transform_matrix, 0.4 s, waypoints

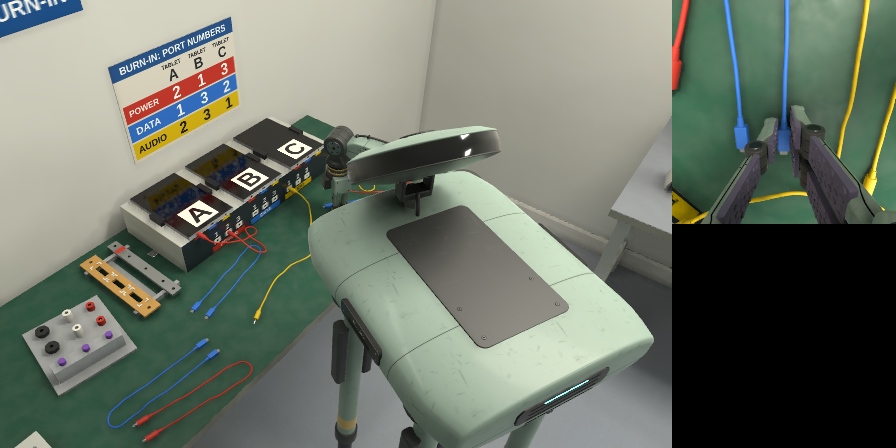R 680 -128 21, 0 0 -100, -99 13 0, 12. Base. Camera -450 467 1125, 66 -34 -67, -45 -89 1
matrix: -0.134 -0.991 -0.001 0.680 -0.991 0.134 0.004 -0.128 -0.004 0.002 -1.000 0.021; gripper: 0.012
base: 0.000 0.000 0.000

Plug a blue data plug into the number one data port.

matrix: -0.428 -0.904 0.003 0.684 -0.904 0.428 0.000 -0.070 -0.001 -0.002 -1.000 0.067; gripper: 0.000
